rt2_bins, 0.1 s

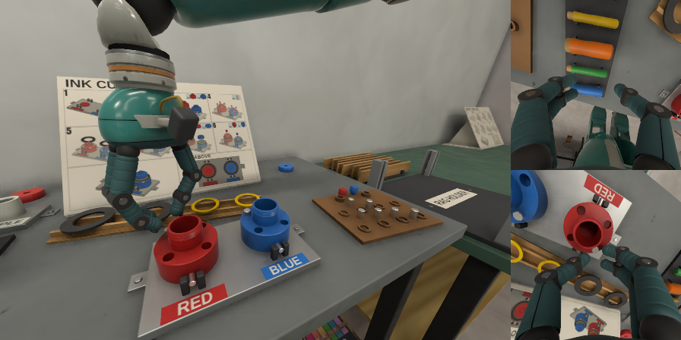R 420 -2 80, -3 5 -100, -50 86 6, 16, tips 0 -17 146, 12 17 146, -12 14 146. L 396 248 114, -1 2 -100, 29 -96 -2, 53, tips 0 36 146, 12 -35 146, -12 -35 146. Base. Head -23 20. Camera 193 -37 209, 86 -37 -34, -40 -92 0

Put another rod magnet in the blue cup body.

0 127 124 139 128 128 128 222 128 128 128 128 128 128 128 128 128 128 128 128 128 128 128 147 128 128 128 128 128 128 128 128 128 128 128 128 128 128
